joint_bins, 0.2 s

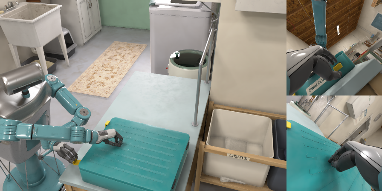R joints 152 22 -142 79 -10 13 141, 755 -94 915, 31 25 -92, 70 59 40, 0, tips 12 47 120, 23 48 125, 4 54 125. L joints 83 -11 -92 98 -38 -89 82, 554 -197 846, 85 -26 -46, -44 14 -89, 34, tips 15 -23 124, 21 -71 125, 4 -72 125. Torso joints 70. Base. Camera 1222 -974 1893, -28 77 -57, 95 31 -4

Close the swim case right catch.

127 128 128 128 128 128 128 0 128 128 128 128 128 128 128 128 128 126 127 129 126 127 130 128 89 128 128 128 128 128 128 128 128 128 129 128 128 128
